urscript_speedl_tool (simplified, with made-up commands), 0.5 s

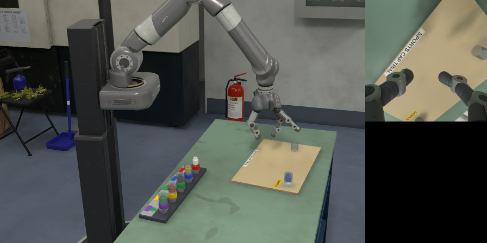R 309 781 1810, 4 100 1, 97 -4 22, 42, tips 0 -34 176, 30 124 157, 0 31 178, -30 122 159. Base. Camera 1718, -1 37 93, 100 3 0

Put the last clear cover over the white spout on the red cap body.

speedl(in_tool([0.044, 0.237, 0.037, 0.00, 0.00, 0.00]), a=5)
rq_move(185)
set_thumb([0.000, 0.000, 0.000])
set_index([0.000, 0.000, 0.000])
set_middle([0.000, 0.000, 0.000])
set_ring([0.000, 0.000, 0.000])
set_base([0.000, 0.000, 0.000])
